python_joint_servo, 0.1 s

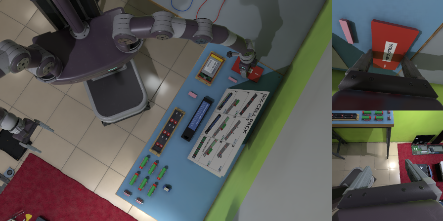R joints 55 16 29 123 79 44 3, 339 -324 191, 56 38 -73, 68 -72 15, 94. L joints 66 73 18 42 18 31 -41, 336 728 18, 27 22 -94, -64 77 0, 80. Torso joints 751. Base. Camera 609 141 1537, -15 7 -99, 36 93 1
right.servo_j([0.967, 0.279, 0.513, 2.152, 1.374, 0.769, 0.059])
right.gripper.move(0.094)
left.servo_j([1.156, 1.275, 0.306, 0.725, 0.309, 0.536, -0.709])
left.gripper.move(0.080)
torso.move(0.751)
base.move(0.000, 0.000, 0.000)

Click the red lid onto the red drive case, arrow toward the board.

left.servo_j([1.156, 1.265, 0.308, 0.731, 0.308, 0.538, -0.709])
left.gripper.move(0.066)
